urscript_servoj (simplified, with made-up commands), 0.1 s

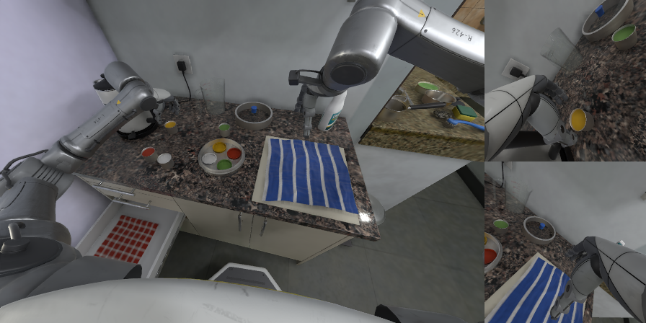R joints 82 56 -51 117 -113 97 -107, 551 -112 1086, 0 0 -100, 100 0 0, 104, tips 9 -10 133, 25 112 135, 7 113 135, -11 113 131. L joints 34 60 -21 110 48 -79 14, 675 405 964, 8 23 -97, -94 34 0, 71, tips 11 -7 134, 25 -95 136, 6 -95 136, -12 -95 132. Torso joints 686. Base. Camera 131 11 1379, 63 8 -77, 13 -99 0
right: servoj([1.4247, 0.9808, -0.8908, 2.0443, -1.9747, 1.6926, -1.8727])
right: rq_move(0)
right: set_thumb([0.009, -0.010, 0.133])
right: set_index([0.025, 0.112, 0.135])
right: set_middle([0.007, 0.113, 0.135])
right: set_ring([-0.011, 0.113, 0.131])
left: servoj([0.5967, 1.0386, -0.3706, 1.9282, 0.8464, -1.3755, 0.2516])
left: rq_move(80)
left: set_thumb([0.011, -0.007, 0.134])
left: set_index([0.025, -0.095, 0.136])
left: set_middle([0.006, -0.095, 0.136])
left: set_ring([-0.012, -0.095, 0.132])
set_torso([0.686])
set_base([0.000, 0.000, 0.0000])

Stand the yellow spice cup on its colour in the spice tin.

left: servoj([0.5668, 1.0231, -0.3817, 1.9215, 0.8170, -1.3443, 0.2476])
left: rq_move(101)
left: set_thumb([0.012, -0.012, 0.134])
left: set_index([0.025, -0.091, 0.136])
left: set_middle([0.006, -0.090, 0.136])
left: set_ring([-0.012, -0.090, 0.132])
